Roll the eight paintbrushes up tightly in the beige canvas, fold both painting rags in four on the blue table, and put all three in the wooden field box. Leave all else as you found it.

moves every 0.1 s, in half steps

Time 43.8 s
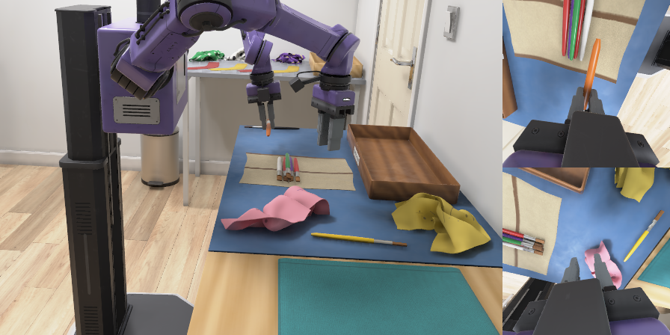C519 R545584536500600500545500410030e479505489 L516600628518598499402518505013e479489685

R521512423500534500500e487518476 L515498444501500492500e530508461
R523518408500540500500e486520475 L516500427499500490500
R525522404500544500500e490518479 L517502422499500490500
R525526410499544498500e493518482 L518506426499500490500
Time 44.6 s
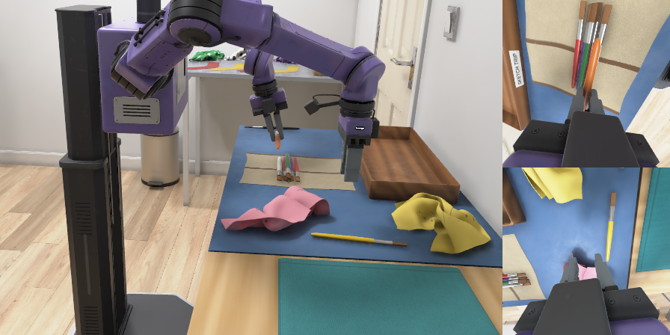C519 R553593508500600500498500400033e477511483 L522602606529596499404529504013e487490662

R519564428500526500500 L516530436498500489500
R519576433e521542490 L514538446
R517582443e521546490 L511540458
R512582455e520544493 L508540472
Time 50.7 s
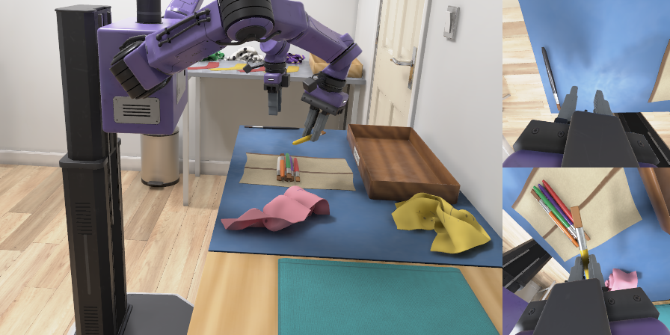C519 R538589570474596507585526454013e497511505 L522599673505600503474504403033e463490701

R479534585510456505500e542528554 L497528582494456508500
R480538578508456506500 L497536579495462507500
R481542572509456508500 L497542579497470505500
R484546564509458508500 L499554575498482504500
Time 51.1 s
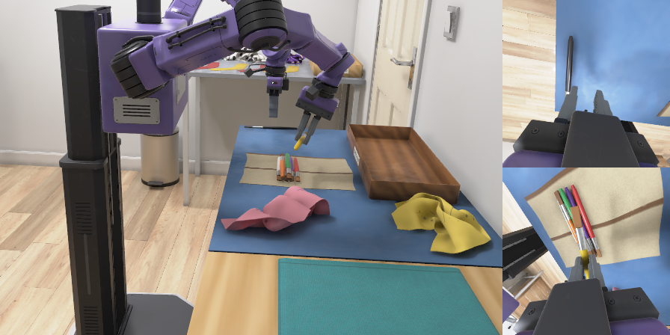C519 R534596583468595504592532478013e504516515 L521606686500600500495500400033e462494706

R486550560510460505500 L497560566
R488558550505470503500 L498562549e521534524
R488564545504482502500 L498556531502500499500e520530517
R491562532 L499542517
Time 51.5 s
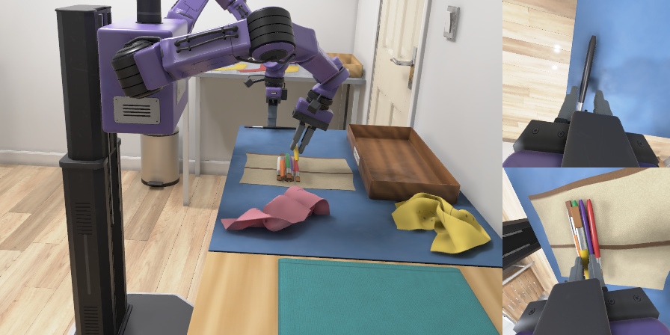C519 R532606592466594501594534495013e509523524 L521616694499600500498500400033e465499710

R493556519 L500528506
R498540510 L501514502
R498528504
hold
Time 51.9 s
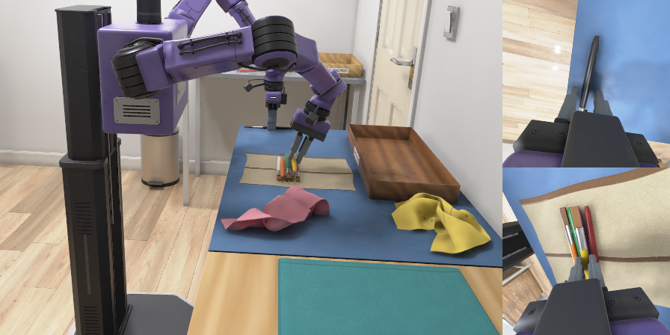C519 R532612593466594501594534496013e511527527 L521619695500600500497500400033e467501711

hold
R500502500
hold
hold
R500500497500500500510 L500500500500500500497
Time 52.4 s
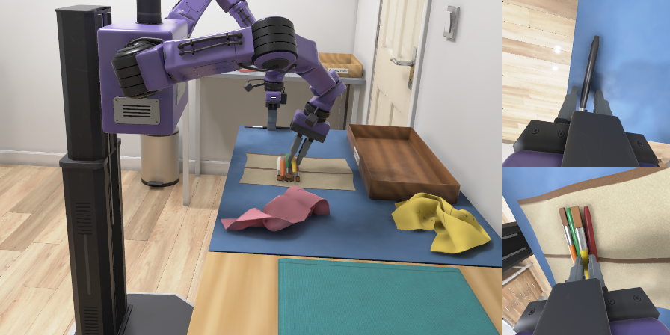C519 R532613594466594502594534495013e511527527 L521619695500600500497500400033e467501711

hold
L500500500500500500497
R500500500
L499500498500500500497
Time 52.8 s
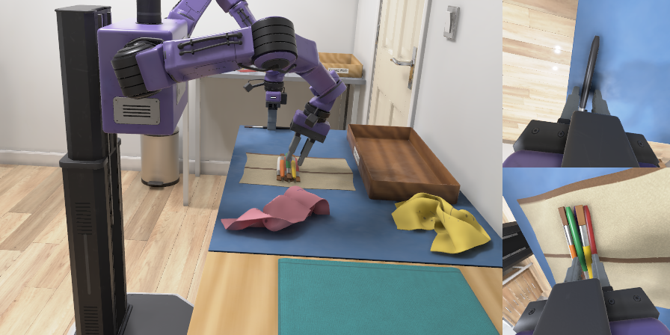C519 R532613593466594502594534495023e511527527 L521619695500600500497500400024e467501711

hold
L500500500500500500497
L500498500
L500498500500500500497
